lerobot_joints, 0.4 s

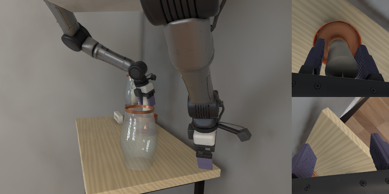R joints -62 -6 11 117 2 -31 92, 35 -301 92, 39 -16 -91, -89 18 -42, 94. L joints 59 11 -111 89 35 -55 -115, 424 -57 154, 29 -23 -93, -61 -79 0, 52. Torso joints 644. Base. Camera -573 -208 351, 97 16 -16, 16 -99 2
{"right_j1.pos": -61.7, "right_j2.pos": -5.7, "right_j3.pos": 11.0, "right_j4.pos": 117.0, "right_j5.pos": 2.4, "right_j6.pos": -31.1, "right_j7.pos": 92.0, "right_grip.pos": 100, "left_j1.pos": 58.9, "left_j2.pos": 10.7, "left_j3.pos": -110.6, "left_j4.pos": 89.3, "left_j5.pos": 35.4, "left_j6.pos": -55.1, "left_j7.pos": -115.5, "left_grip.pos": 55, "t1.pos": 644.0, "forward.pos": 0.0, "left.pos": 0.0, "turn_left.pos": 0.0}

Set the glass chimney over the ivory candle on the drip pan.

{"right_j1.pos": -61.7, "right_j2.pos": -5.7, "right_j3.pos": 11.0, "right_j4.pos": 117.0, "right_j5.pos": 2.4, "right_j6.pos": -31.1, "right_j7.pos": 92.0, "right_grip.pos": 100, "left_j1.pos": 65.0, "left_j2.pos": 12.7, "left_j3.pos": -109.6, "left_j4.pos": 100.1, "left_j5.pos": 40.0, "left_j6.pos": -60.9, "left_j7.pos": -116.6, "left_grip.pos": 55, "t1.pos": 644.1, "forward.pos": 0.0, "left.pos": 0.0, "turn_left.pos": 0.0}
